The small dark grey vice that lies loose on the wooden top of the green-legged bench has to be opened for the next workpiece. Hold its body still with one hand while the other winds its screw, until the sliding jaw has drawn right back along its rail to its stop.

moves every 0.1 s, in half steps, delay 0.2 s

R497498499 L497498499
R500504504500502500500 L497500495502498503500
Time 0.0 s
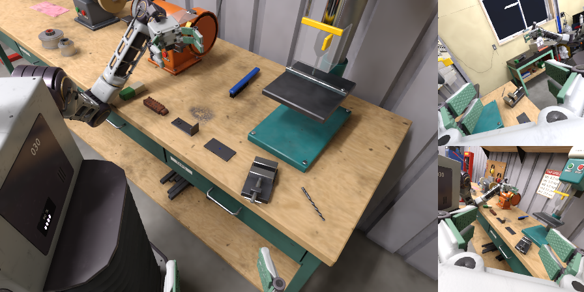C548 R498598289487510599599497513112e431650197 L474600431549507413413511452112e384670453

R503516512501504502500 L497506488504496510500
R505530523499506503500 L498514478507492515500
R510542531500510504500 L499520468510490520500
R512552539503514505500 L499524461511488526500
R514562545503514505460 L500528458512488530500
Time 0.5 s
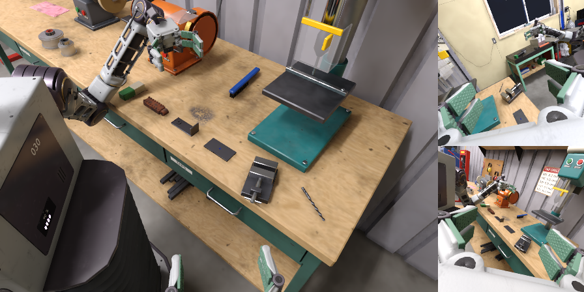C548 R499603293491510599600499510112e430652198 L474603428552514416415506448112e382669453

R517564546501514506460 L503532456511488533500
R518564548501514506460 L507536454511488533500
R516566549503514505460 L511538453511488533500
R515566547503514505460 L513538452511490533500
R515566547503514505467 L516540450508492535500
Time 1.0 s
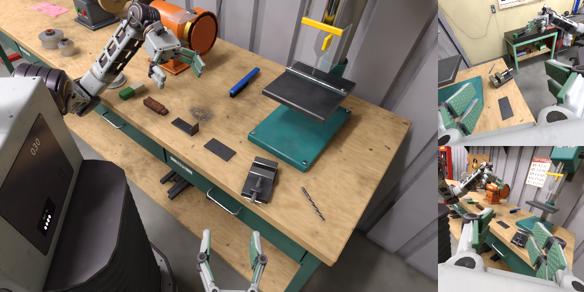C548 R505620305503508600600504497065e425658201 L475612416553538424422488439112e375663459

R516566549503514505500 L523544446506494536500
R517564546504514507500 L532544445500496535500
R516560544502514508500 L538540444494498532500
R515558543502514508500 L542534446489502528500
R515554543504514507500 L540520450483508522500e547416539
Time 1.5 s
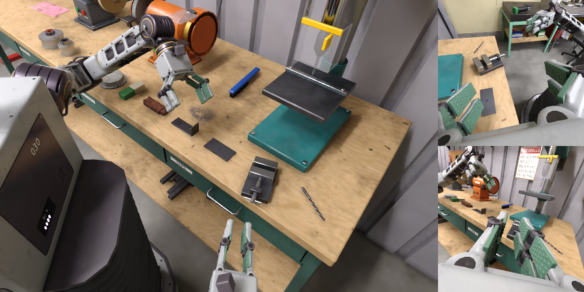C548 R509638318514504599598510485024e422666207 L482624402541557429433467434112e378647471

R514554541504514507500 L536506455478510518500e543422532
R513552544504514507500 L525490456474508516500e540428523
R514552545505514509500 L514476458473508514500e529424520
R512540535504512507500 L506472468477506512500e523426514
R508524521503508505500 L501476478486500511500
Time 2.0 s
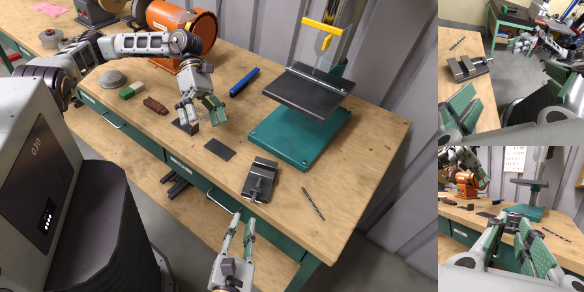C548 R514654330526501597595517474024e420673214 L491628389524551417438443447112e390625480

R503514512500506504500 L496478482492498510500
R504512510499506503500 L494480483495498508500e507474503
R505512511501506502500 L493482485496498509500e510492501
R504512514502504503500 L493482485495498510500
R505516516502506503500 L495482480496492517500
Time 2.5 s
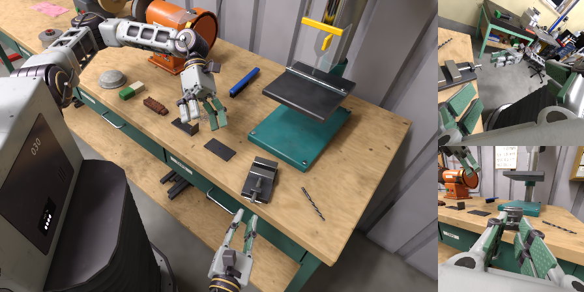C548 R516660336533501594592522468024e420676219 L491623383518545413444432453112e393611482

R508514516502508503500 L495482473501484525500
R503510512507506515500 L499486472507478526500
R499502503513502532500 L505492478509474525500
R499498498519500550500 L510498482509472523500
R499498498524500562500 L512504485509472523500
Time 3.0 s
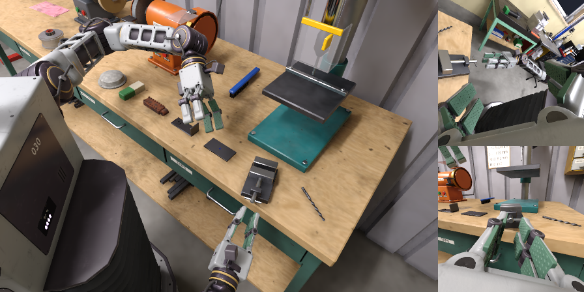C548 R518664340538500593588532464024e420678222 L491619377520550416465423446112e399616482

R499498498527500570500 L516506488511470521500
R498498497528500572500 L520508490512470519500
R498496497528500572500 L523510491510470517500
R499496498528500572500 L524512493510468517500
R497496499528500572500e514486489 L525514494512466516500
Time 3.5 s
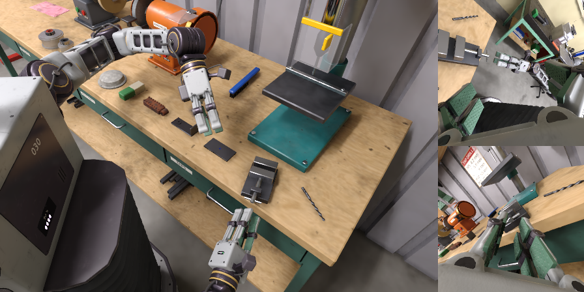C548 R518664340537500593552583479024e423675219 L496622374530563428496425433112e408620480

R499498498528500572500 L526514496514466515500
R499496498528500572500 L527514498513468510500
R498498497527500570500 L527514498515466505500
R496498498527500570500 L522510498517466501500
R497498499528500572500 L516506499521470496500
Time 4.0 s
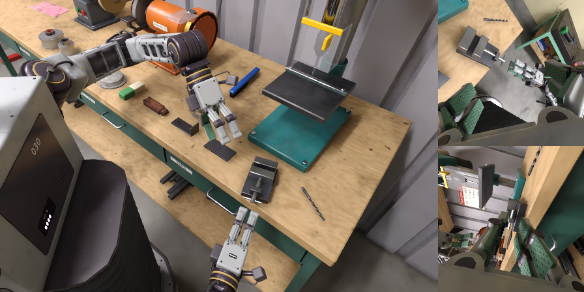C548 R518664340537500593489599505024e427671214 L503626373540575447526435429112e421623475

R499496498528500572500 L514506501523472495500
R499498498528500572500 L514508501523472495500
R497496499528500572500 L514508501524474501500
R497496499527500570500 L514508501525474510500
R499496498527500570500 L516508499524474516500
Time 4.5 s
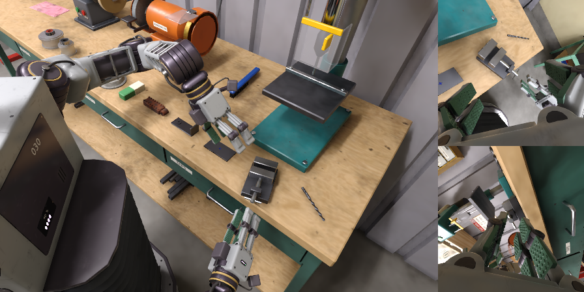C548 R518664340538500593431566528024e431665209 L508629373553581475545448427112e434624469

R499498498528500572500e515484493 L521512499521474515500e568480454
R497498499528500572500 L525514499519472512500e556462461
R496498500527500570500 L529516501519470507500e549450465
R499494498527500570500 L532518502519468505500e547446462
R497498499528500572500 L536520501518468503500e545446458
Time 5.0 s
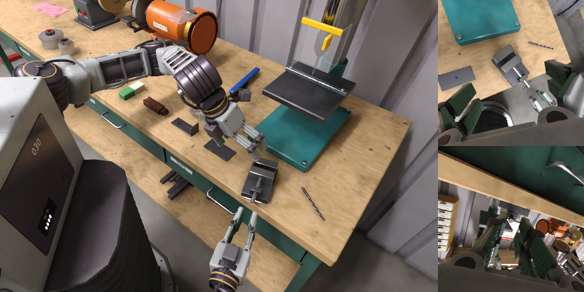C548 R518664340538500593407501538024e435659206 L515633373545589505568469433112e451619458

R498496501527500570500 L537518499520470502500e544442454
R498498501527500570500e511492498 L535520500523472502500e542442450
R499496498527500570500 L533518501524472504500e542448442
R497498499527500570500 L532518499525474503500e542458434
R498498501525500564500 L526518496526480505500e537464435
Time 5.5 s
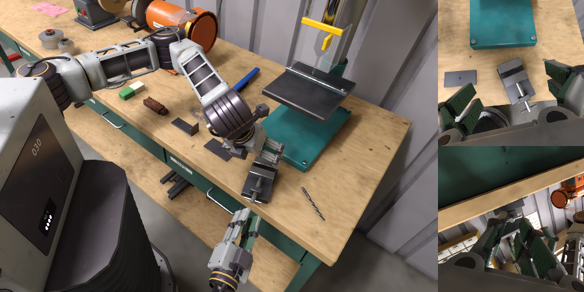C548 R518664340538500593430435529024e438655204 L525639373537586535585484451112e463604446

R498494501523500556500 L520510495525486506500e531462439
R496498500517500543500 L511510495519492507500e522470449
R497496499513500532500 L505504497513496506500e515476460
R498498501507500519500 L500500500509498504500
hold
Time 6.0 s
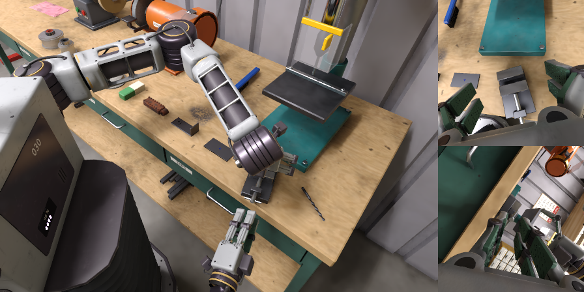C548 R518664339538500593472405511024e440653204 L531644372525578557593498462112e471593430

hold
hold
hold
R497496502
R497494502 L497496502
R497494502
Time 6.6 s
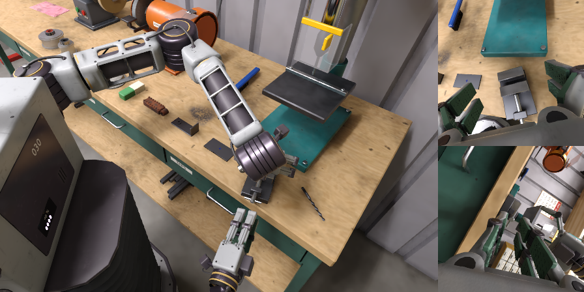C548 R518664340538500593478403509024e440652203 L531644372524576560593500463112e472592428

hold
hold
R497496499509500525500 L498504508e498496504
R499496503517500546500 L502514518e495492508
R504496514514500534500 L505524527e494486509
R509498525506498513500 L508532532e491484512
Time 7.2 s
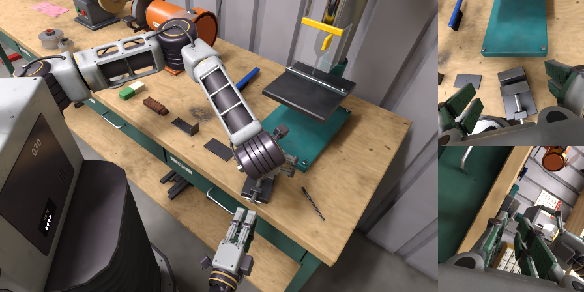C548 R518664340538500593484401506024e441651203 L531644373524576560593500463112e472591428

R510498527 L508534535498500501500e492482510
R505498520 L508534532e492484510
R502498511 L506526525e495486503
L502516515e497488499
L500506507
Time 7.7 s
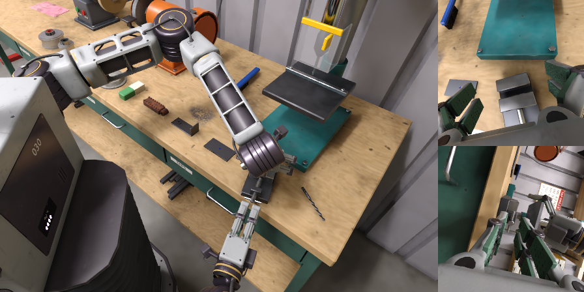C548 R520664345537500593500400500024e445652206 L534654381524577560593501463112e469587431

hold
hold
R500498507 L500506507
R502498515 L502514515499500498478
R506498525 L503520520
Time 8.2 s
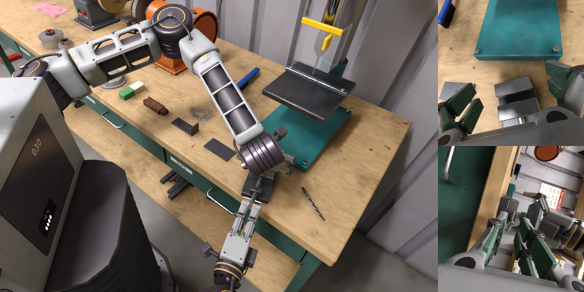C548 R521664345537500593500400500024e446652207 L535656383524577560593500463112e469585431

R509498530 L503520520500500500460
R508498528 L501514513500500500460
R506498522500500500483 L501506506500500500460
R502496515 L499502506500500500490
R502498511 L500502504500500500490
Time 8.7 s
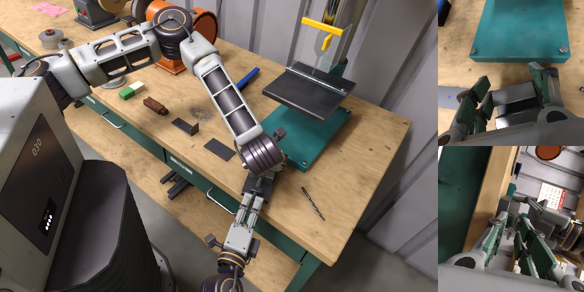C548 R523664351537500593500400500024e450653211 L536661386524577559593500463070e468587433

L500502504500500500490
hold
hold
R499498503500500500497
L498502504
hold
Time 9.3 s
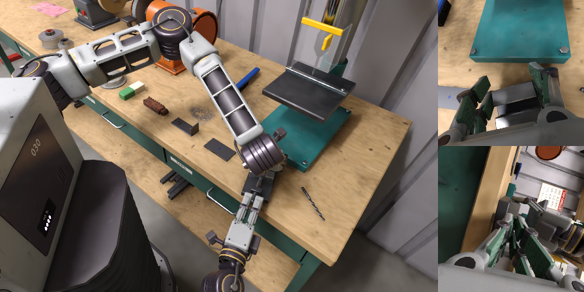C548 R523664353537500593500400500006e451654213 L536661387524577559593500463070e468587433

hold
R499498503483500457500
R498498501465500413500
R498498501459500396500
R498498501460500393500
R498498501460500393500
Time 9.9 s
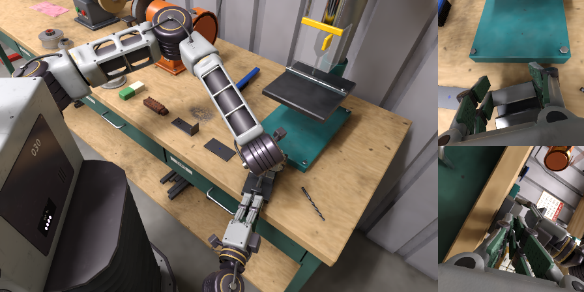C548 R523664353537500593470405512006e451654213 L536661387524577559593500463070e468587434

R498498501461500395500
R498498501461500395500
R498496501459500396500
R498496501459500396500
R498496501461500395500e480530517
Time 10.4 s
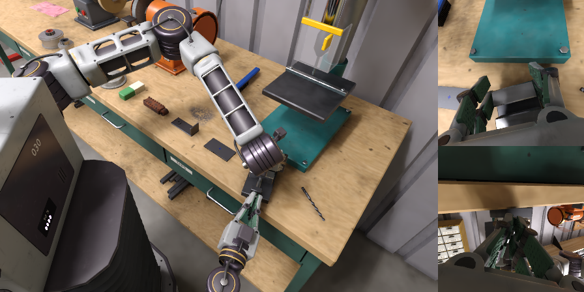C548 R523664353537500593409481536006e448659214 L536661387524577559593500463070e468587434

R499496503462498396500
R499496503461500399500
R497496502465500404500e478534521
R497496502466500411500e470540528
R497496502468500414500
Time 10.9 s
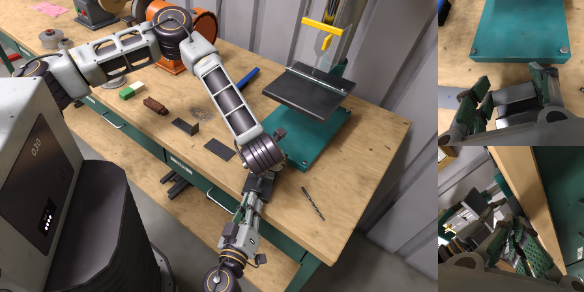C548 R523664352537500593438575524006e443665217 L536661387524577559593500463070e468587434

R498496504469500416500
R499496503469500418500
R499496503470500420500
R499496503470500420500
R499496503470500420500
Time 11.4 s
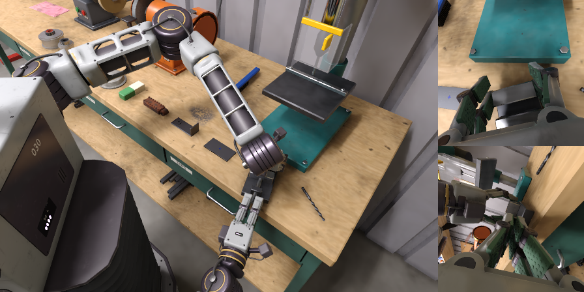C548 R523664352537500593512599495006e436673223 L536661387524577559593500463070e468587434

R499496503471500422500
R497496502471500422500
R497496502471500422500
R498496504471498422500
R498496504471498422500
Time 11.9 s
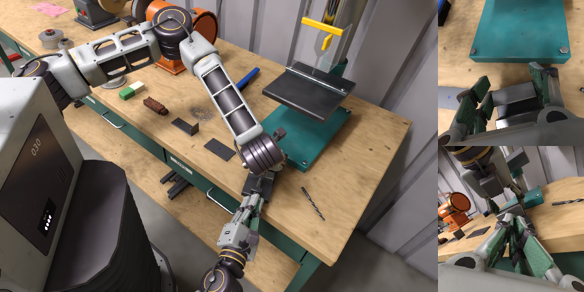C548 R523664352537500593574561470006e433676226 L536661387524577559593500463070e468587434

R498496504471500422500
R497496502471500422500
R498496501472498423500
R498496501471498422500
R498496501471500422500
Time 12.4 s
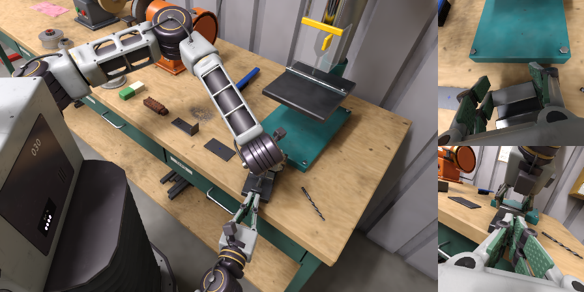C548 R523664352537500593592487463006e431678228 L536661387524577559593500463070e468587434

R497496502471500422500
R498496501471500422500
R498496501471500422500
R498496501470500425500
R498496501472500428500
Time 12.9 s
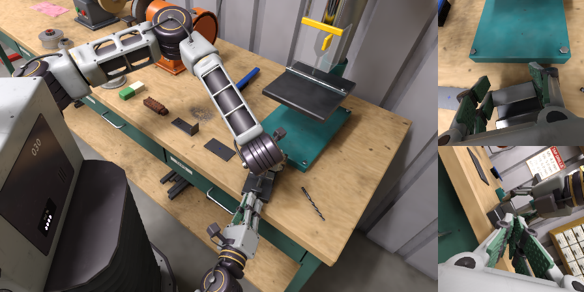C548 R523664352537500593558422477006e429680230 L536661387524577559593500463070e468587434

R498496501478500441500
R499496503483500457518
R499496503489500474500
hold
hold
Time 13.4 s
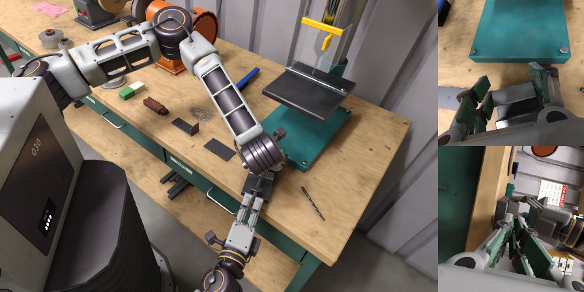C548 R523664352537500593504400498006e429680231 L536661387524577559593500463070e468587434

R498502501
hold
hold
hold
R490498480
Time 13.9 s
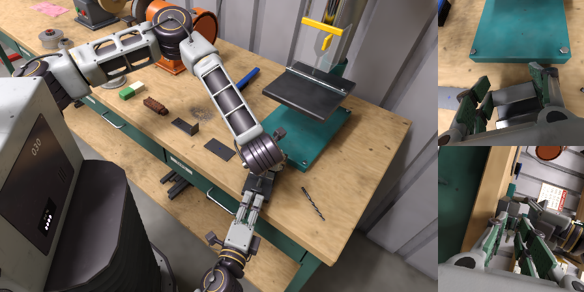C548 R523664352537500593500400500024e429680231 L536661387524577559593500463070e468587434

R483498461503500505500
R486496469514500534500e504474453
R494496490525500567500e542450442
R500498500531500582500e547452455
R500498500531500584500
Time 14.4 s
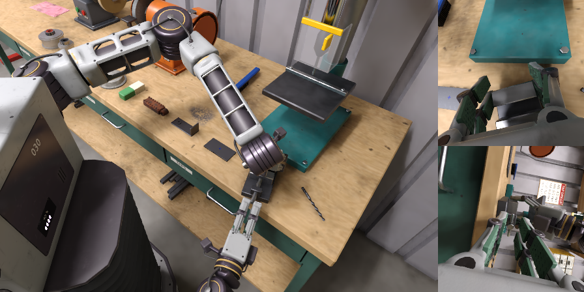C548 R521664346537500593517402493024e427678224 L536661387524577559593500463070e468587434

R497498499531500584500
R497496499532500586500
R498498501534500589500
R498498501536500593500
R498498501536500597500
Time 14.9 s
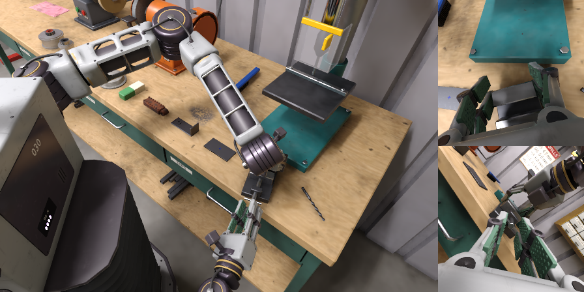C548 R521664346537500593580449468024e436667215 L536661387524577559593500463070e468587434

R498496501539500601500
R498496501538500604500
R498498501538500604500
R498496501539500605500
R498498501539500605500
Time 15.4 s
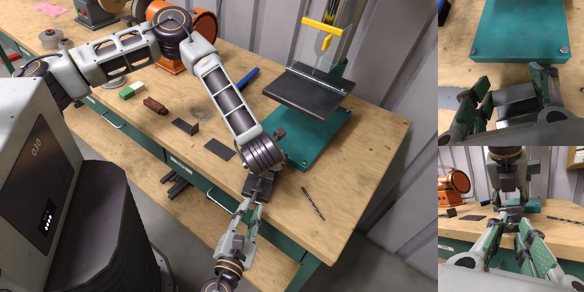C548 R521664346537500593583544467024e441661211 L536661387524577559593500463070e468587434

R498496501539500605500
R497498499539502605500
R497498499539502605500
R498498501541500604500
R498496501540500602500
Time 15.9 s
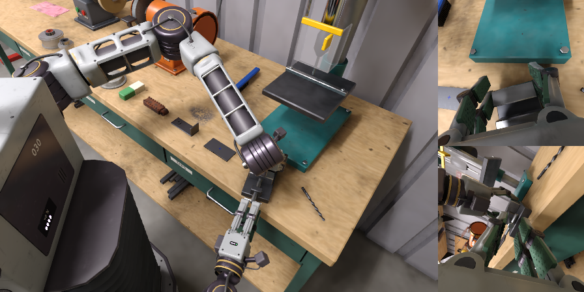C548 R521664346537500593505600498024e445655209 L536661387524577559593500463070e468587434

R498496501538500604500
R498496501539500605500
R498498501539500605500
R498498501539500605500
R498498501539500605500
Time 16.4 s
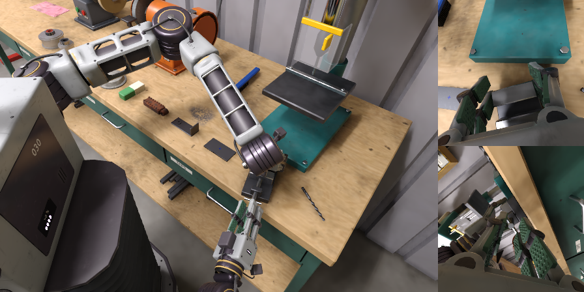C548 R521664346537500593422555531024e448651207 L536661387524577559593500463070e468587434

R498496501538502604500
R498496501538502604500
R498498501541500604500
R500498500541500604500
R498498501539500605500
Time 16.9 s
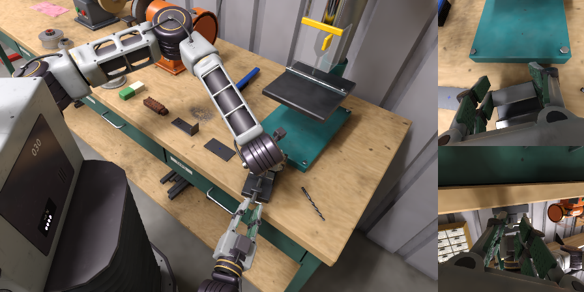C548 R521664346537500593417456533024e451646206 L536661387524577559593500463070e468587434

R497496502537500602500
R498496501536500597500
R501498509529500578500e527472509
R508498528515500540500e526496524
R510496536505500511483e523512530
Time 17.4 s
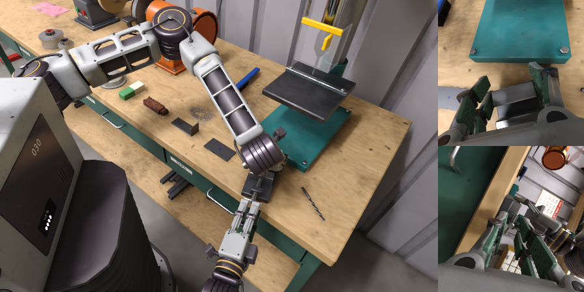C548 R521664346537500593490401504024e455639206 L536661387524577559593500463070e468587434

R506498525
R501498509492500479500
R499498503478500441500
R498498501466500411497
R498498501460500398500
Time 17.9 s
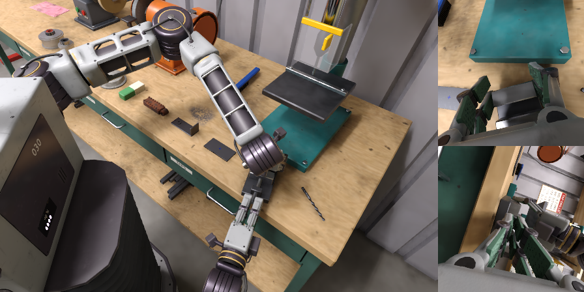C548 R523664352536500593490401504006e459640210 L536661387524577559593500463070e468587434

R498498501460500393500
R498498501460500393500
R498498501461500395500
R498498501461500395500
R498498501461500395500
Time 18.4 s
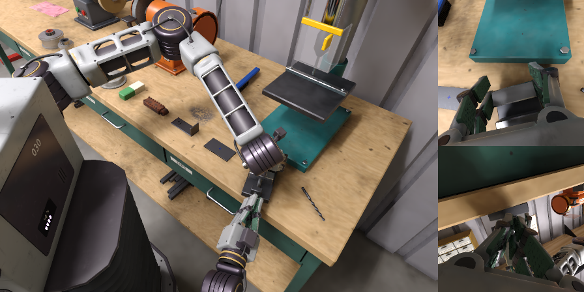C548 R523664351536500593416458533006e455647210 L536661387524577559593500463070e468587434

R498498501461500395500
R499498503459500396500
R499496503459500396500
R499498503459500396500
R498498501461500395500
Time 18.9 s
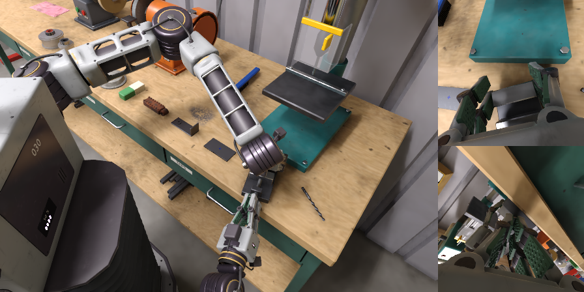C548 R523664351536500593424557530006e452651211 L536661387524577559593499463070e468588434

R498498501461500395500
R498498501459500396500
R499498503459500396500
R499498503461500395500
R499498503461500395500
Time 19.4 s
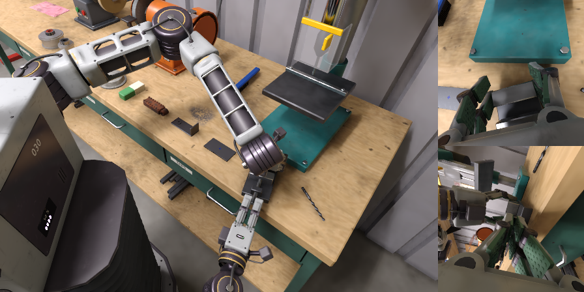C548 R523664351536500593508600497006e449655212 L536661387524577559593499463070e468588434

R499496503459500396500 L498500501
R499496503459500396500
R499496503461500395500
R497496502462500396500
R498496504462500396500
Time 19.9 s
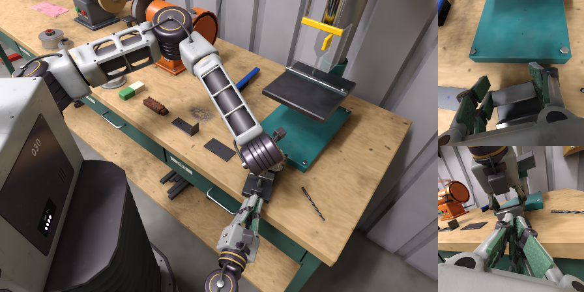C548 R523664351537500593584543467006e446660214 L536661387524577559593499463070e468588434

R498496504461500399500
R498496504464500403500
R498496504465498404500e471540532
R498496504466498411500e458554547
R498496504467500417500e449562562
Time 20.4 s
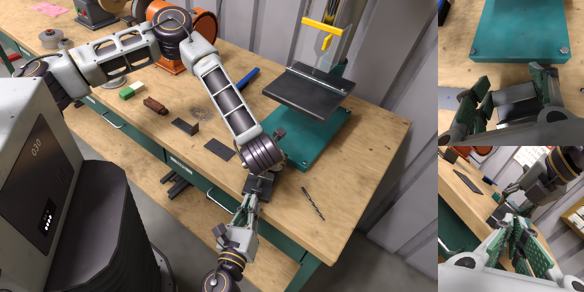C548 R523664351537500593579447469006e439668218 L536661387525577559593499463070e468588434

R498496504471500422500e454552559
R498496504473500425500
R499496503476500435500
R499496503481500450500
R499496503487500468518
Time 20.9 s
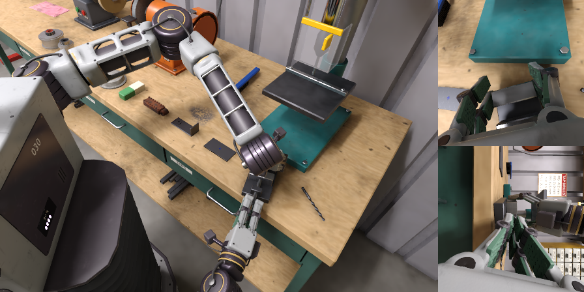C548 R523664350537500593520402492006e428680230 L536661387525577559593499462070e468587434

hold
R498496504498500497500
R497496502500500500500
hold
hold
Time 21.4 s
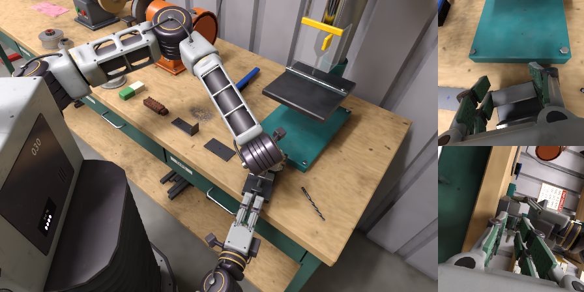C548 R523664351537500593500400500024e428680230 L536661387525577559593499463070e468587434

R489498479
R483498461501500506500
R486496469514500534500e506472452
R494496490526500566500e542450442
R501498497531500582500e546452453
R500498500531500584500
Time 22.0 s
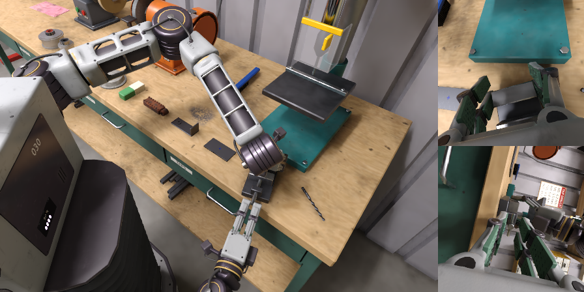C548 R520664346537500593510401496024e426677224 L536661387525577559593499463070e468588434

R498498501531500584500
R498496501532500586500
R497498499534500589500
R497496499534500594500
R498496501536500597500
